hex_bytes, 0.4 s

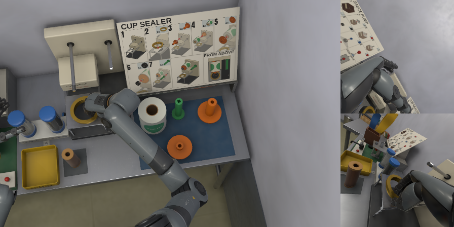R -258 1286 496, -13 99 3, -92 -13 37, 7, tips 17 33 123, 24 57 125, 6 56 125, -13 42 57. L -449 1024 390, 73 -16 66, 66 -9 -75, 96, tips 17 13 122, 29 -106 123, 6 -107 125, -18 -107 121. Base. Camera 2228, 1 93 36, 100 -1 0

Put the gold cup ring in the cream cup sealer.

7CD8667F594D862818FFF800800800800800800800800800800800800800800800800800800000800800800800800800800800800800800800800800800
